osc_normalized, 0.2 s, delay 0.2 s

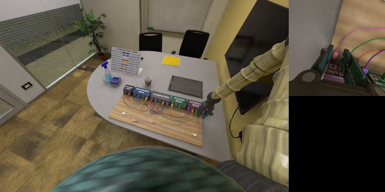R 544 -583 73, 0 -1 -100, 46 89 -1, 31. Camera 128 -13 887, 65 -10 -75, -15 -99 0

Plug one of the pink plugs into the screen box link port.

[0.000, 0.000, 0.000, 0.000, 0.000, 0.000, 0.39]
